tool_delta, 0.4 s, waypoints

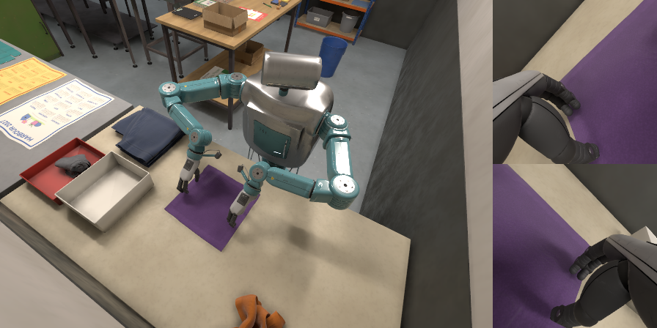R -176 855 539, 0 100 -1, -54 -1 -84, 53, tips 15 13 125, 21 81 125, 4 82 125. L 27 855 405, 0 100 -1, 55 1 83, 56, tips 15 -12 124, 21 -82 125, 4 -82 125. Base. Camera 1684, 6 79 61, 100 -7 0

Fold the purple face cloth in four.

R500500505500500503503t500498500i500502500m500501500 L500500506500500500501t500500500i500500500m500501500 B500500500
